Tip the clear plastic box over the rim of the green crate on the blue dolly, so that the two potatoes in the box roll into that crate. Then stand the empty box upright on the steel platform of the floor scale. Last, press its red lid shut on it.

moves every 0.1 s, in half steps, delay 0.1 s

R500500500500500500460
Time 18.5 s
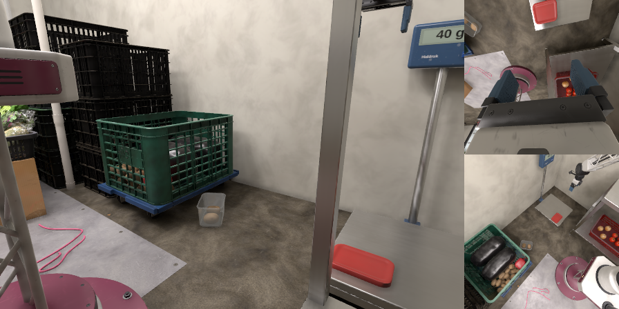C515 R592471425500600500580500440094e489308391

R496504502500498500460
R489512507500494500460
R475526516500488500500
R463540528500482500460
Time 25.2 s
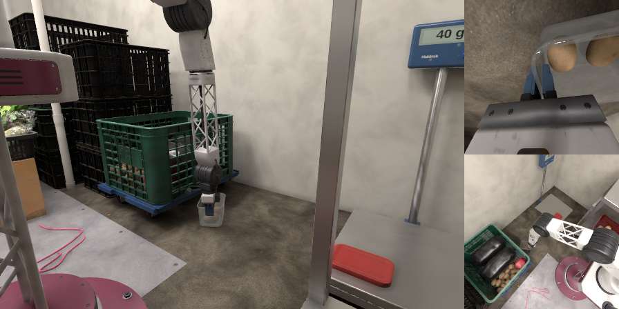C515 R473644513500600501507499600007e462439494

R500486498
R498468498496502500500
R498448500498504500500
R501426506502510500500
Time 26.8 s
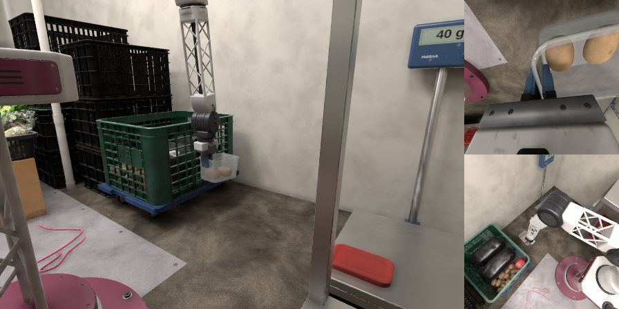C515 R471584519499600500571501570007e454379489

R490412525502538500500
R493412527502538500500
R491414529500538500500
R489414533500538498500
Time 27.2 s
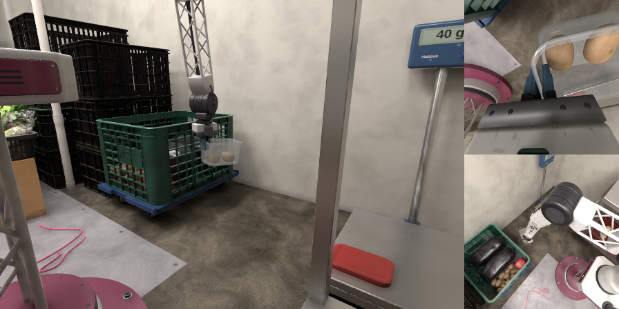C515 R469567524499600500587501550007e450367486

R489416535502538498500
R490416539502538498500
R488418541502538500500
R486422544502538498500
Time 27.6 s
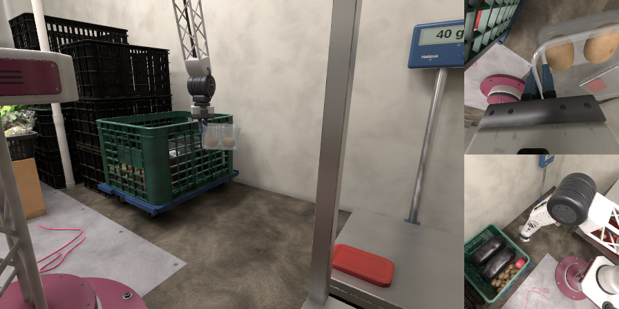C515 R466548532499600500598501519007e443350481

R485424548504536498500
R483428550508536497500
R485430552510536495500
R483436554512536495500
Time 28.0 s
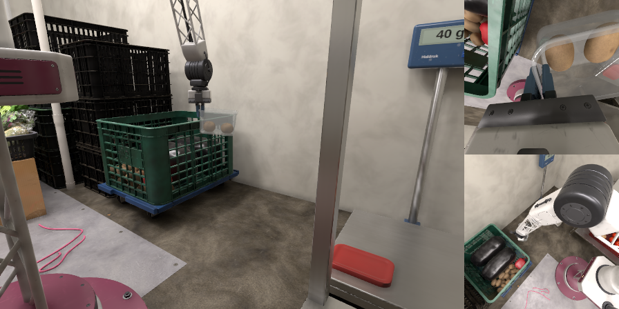C515 R463534541500600502600500495007e437342479

R484438558514536497500
R482440560516534496500
R482444562516534498500
R478448566516534498500
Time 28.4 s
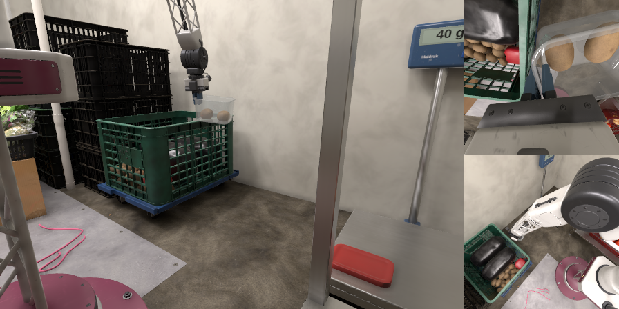C515 R459521552503599511595500469007e431334476

R479452568516536500500
R479456570518534500500
R479458572518534502500
R477464573517534504500
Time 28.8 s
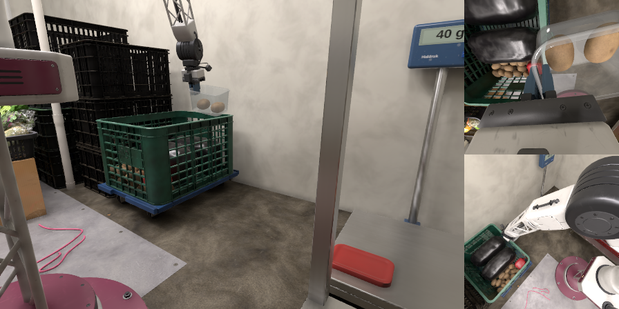C515 R455511567506597522584507446007e425331476

R477466575517534504500
R475472577517532506500
R475474577517532508500
R475480577517532508500
